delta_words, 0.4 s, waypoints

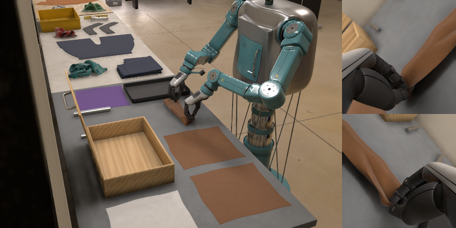R 29 854 1712, -1 100 -1, -84 -2 -54, 0, tips 16 44 123, 22 57 125, 5 56 124. L 100 852 1515, 0 100 0, 98 0 22, 0, tips 15 -46 122, 21 -54 125, 4 -51 123. Base. Camera 1736, 0 48 87, 100 0 0

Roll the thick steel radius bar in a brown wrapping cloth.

R right 8 down 8 away 3 open 1t501512496i499490496m499497499 L right 7 down 8 away 2 tipaway 0t504472485i498522489m501507496
